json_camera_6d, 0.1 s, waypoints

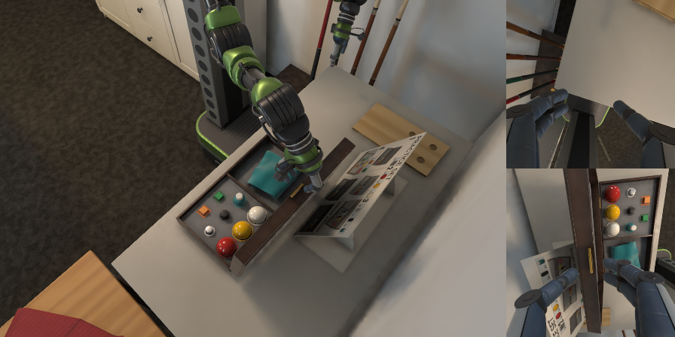R 113 32 870, 3 51 86, -74 -57 36, 36, tips 0 -27 145, 12 26 147, -12 26 147. L 328 -442 1380, 2 51 86, -46 77 -44, 65, tips 0 42 145, 12 -41 146, -12 -40 147. Base. Camera 1120, -3 -50 -86
{"right": {"position": [0.113, 0.032, 0.870], "rotation": [-0.675, 0.645, -0.358, -0.737, -0.571, 0.361], "gripper": 0.036, "thumb": [0.000, -0.027, 0.145], "index": [0.012, 0.026, 0.147], "middle": [-0.012, 0.026, 0.147]}, "left": {"position": [0.328, -0.442, 1.380], "rotation": [0.888, 0.386, -0.251, -0.460, 0.771, -0.441], "gripper": 0.065, "thumb": [0.000, 0.042, 0.145], "index": [0.012, -0.041, 0.146], "middle": [-0.012, -0.040, 0.147]}, "base": [0.000, 0.000, 0.000]}

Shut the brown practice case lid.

{"right": {"position": [0.113, 0.032, 0.870], "rotation": [-0.667, 0.647, -0.369, -0.744, -0.560, 0.365], "gripper": 0.028, "thumb": [0.000, -0.025, 0.145], "index": [0.012, 0.024, 0.147], "middle": [-0.012, 0.024, 0.147]}, "left": {"position": [0.329, -0.442, 1.380], "rotation": [0.888, 0.386, -0.251, -0.460, 0.770, -0.441], "gripper": 0.066, "thumb": [0.000, 0.042, 0.146], "index": [0.012, -0.041, 0.146], "middle": [-0.012, -0.041, 0.146]}, "base": [0.000, 0.001, 0.000]}
